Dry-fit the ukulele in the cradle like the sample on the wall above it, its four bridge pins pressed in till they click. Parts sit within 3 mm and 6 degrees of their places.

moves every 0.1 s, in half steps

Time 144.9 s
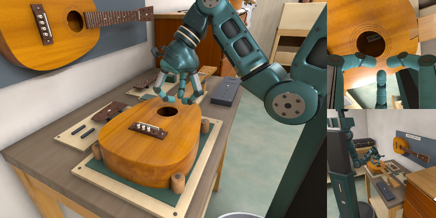C529 R513561367500600499597500524022t500481637i517510636m483510637e567544334

R563502582500530500500
R563502584502530500500t500501500
R563500584502530498500i499499500m501500500
R563500584502530498500
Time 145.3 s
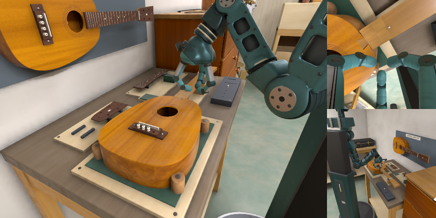C529 R527562385499600500600501501021t500481637i517510636m483510636e569544339

R563502584500530498500
R563504584500530498500
R563506582502528498500
R565510582502528498500
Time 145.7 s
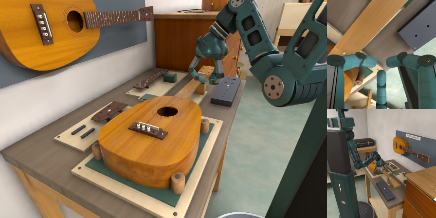C529 R541563403500600499598500478020t500481637i516509636m484509636e572542347

R565514580502530498500
R565518578502530500500
R566522576502530500500
R568526574502530498500
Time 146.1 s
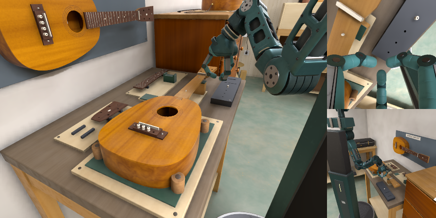C529 R556567421499600499590500456020t500481637i516509636m484509636e575540355

R566530572502528498500
R556534565502524500500
R543538554502518500500
R530542541502510498500
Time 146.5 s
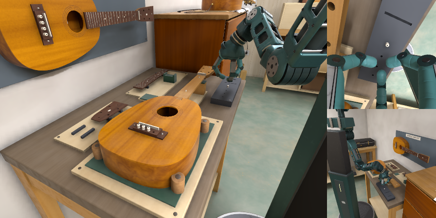C529 R569574435499600500580500441020t500481637i516509636m484509636e580537362

R518544528
R509536515
R503524506
R500516502
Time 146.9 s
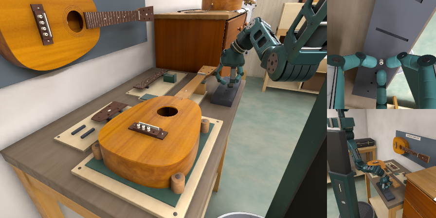C529 R572582440500600500580500440020t500481637i516509636m484509636e580536364

R498516500
hold
hold
hold
Rt500503500i498499500m502499500
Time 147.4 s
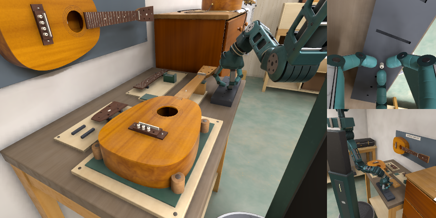C529 R571584440500600501580500440020t500481637i516509636m484509636e580536364

Rt500505500i496498500m504498500
Rt500505500i496498500
Rt500505500i496497500m504498500
Rt500504500i496497500m504498500
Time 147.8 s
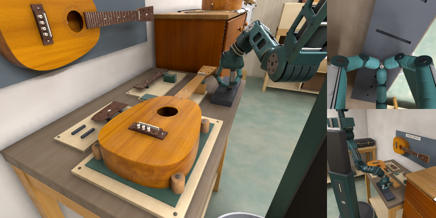C529 R571584440500600501580500440010t500487637i511507637m488507636e580536364

Rt500505500i496497500m504498500
Rt500505500i496497500m504498500
Rt500500499i499500499m501500499
Rt500501498i497498497m503498497
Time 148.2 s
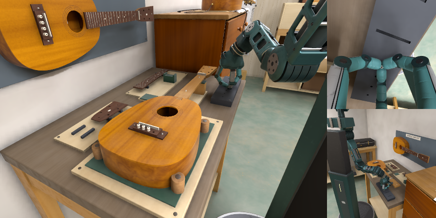C529 R571584440500600501580500440005t500490637i509505637m490506637e580536364

Rt500502497i495497496m504497496
Ri496498497
Rt500503498i496498497m504498498
hold
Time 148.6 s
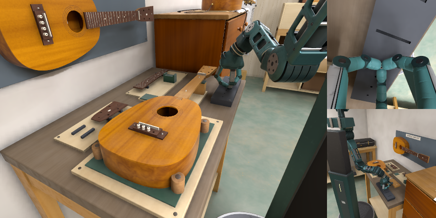C529 R571584440500600500580500440004t500490636i508505636m491505636e580536364

hold
R500488500
R500474500
R500466500
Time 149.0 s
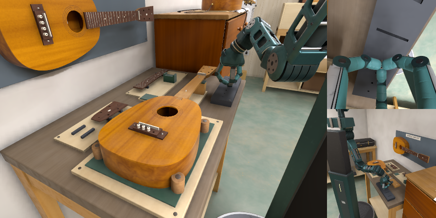C529 R571580440500600501580500440004t500490636i508505636m491505636e580536364

R498464496
R491454487
R482446476500498500500
R468452455498490500500
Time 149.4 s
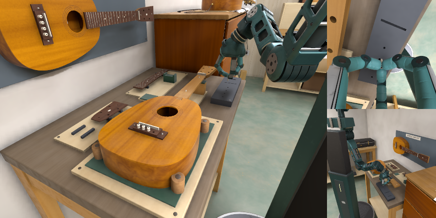C529 R569570436500600501581500441004t500490636i508505636m491505636e580536364

R454462436498482500500
R442474425498476500500
R439484420498472500500
R437488418500470500500
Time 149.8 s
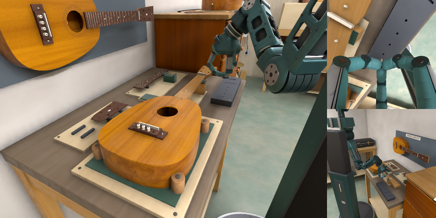C529 R556565419501600501590500457004t500490636i508505636m491505636e576540356

R437488416500468502500
R437488416498470502500
R437488418498470500500
R437488418498470500500
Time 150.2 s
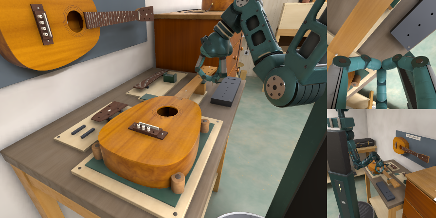C529 R542562401501600501598500480004t500490636i508505636m491505636e572543346

R437490416498470502500
R441492414498470502500
R443492415498470500500
R444494413498470500500
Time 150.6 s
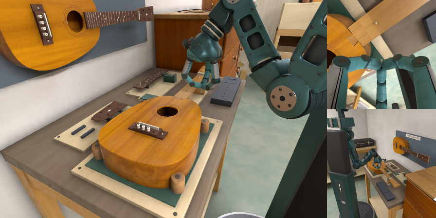C529 R529560382501600501600499503004t500490636i508505636m491505636e570544338

R444496413498470502500
R446496411498470502500
R446496411500470502500
R446498413500470502500
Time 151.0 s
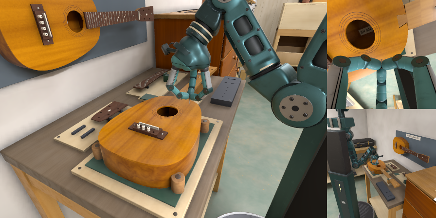C529 R517559362500600501597499526004t500490636i508505636m491505636e570545332

R444498413498470500500
R437498418498470500500
R430500426498470502500
R431502436498474502500
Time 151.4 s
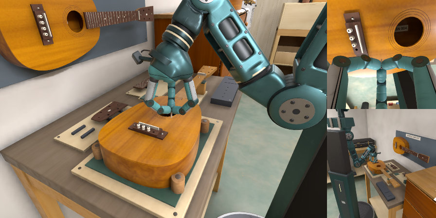C529 R503559344500600501588499547004t500490636i508505636m491505636e565545330

R439506446498480502500
R455510464498488502500
R472512477
R487508489
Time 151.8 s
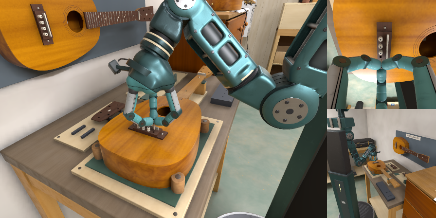C529 R495561337500600500584500554004t500490636i508505636m491505636e559544330

Ri497498498m504497497
R500500502500500500500
hold
hold
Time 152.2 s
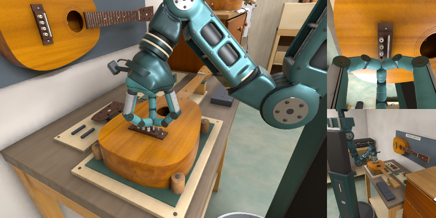C529 R495561337500600500584500553004t500490636i509505636m491505636e559544330

hold
R500504500498500498500
R500506502496500496500
R500508502
R500510500
